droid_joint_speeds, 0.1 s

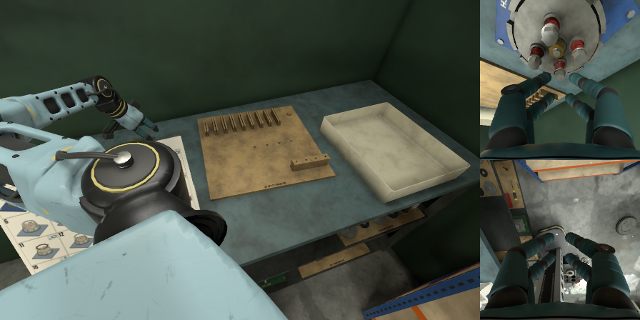R joints 95 64 -84 113 -84 99 -23, 434 -259 274, 0 0 -100, -30 -96 0, 15, tips 19 -16 131, 19 15 131, -19 16 131, -19 -16 131. L joints 88 137 -108 85 -70 50 49, 131 722 125, 40 15 -90, -35 94 0, 25, tips 19 21 131, 19 -20 131, -19 -16 131, -19 16 131. Torso joints 739. Base. Head 58 49. Camera 92 68 636, 34 56 -75, 85 -52 0

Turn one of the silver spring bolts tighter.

[0.00, 0.00, 0.00, 0.00, 0.00, 0.00, 0.00, 0.87, 0.000, 0.000, 0.000, 0.000, 0.000, 0.000, 0.000, 0.000, 0.000, 0.000, 0.000, 0.000, 0.06, 0.18, 0.11, 0.14, 0.16, 0.37, -0.77, 0.81, 0.000, 0.000, 0.000, 0.000, 0.000, 0.000, 0.000, 0.000, 0.000, 0.000, 0.000, 0.000, -0.001, 0.000, 0.000, 0.00, 0.00, 0.00]
